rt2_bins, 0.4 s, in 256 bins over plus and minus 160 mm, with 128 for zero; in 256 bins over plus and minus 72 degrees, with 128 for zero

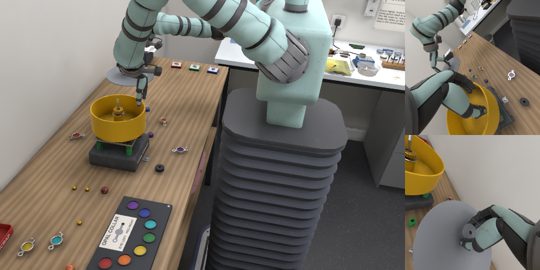R 539 -145 203, 0 0 -100, 92 39 0, 29, tips 13 18 104, 18 59 105, 3 59 105. L 414 117 249, -2 12 -99, -12 98 12, 40, tips 13 -13 105, 17 -66 105, 3 -65 105. Base. Camera 99 1081 822, 10 -82 -57, -98 -17 7

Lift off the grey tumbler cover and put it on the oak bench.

0 140 60 92 127 128 119 211 128 128 128 128 128 128 128 128 128 173 116 123 128 128 51 125 128 128 128 128 128 128 128 128 128 128 128 128
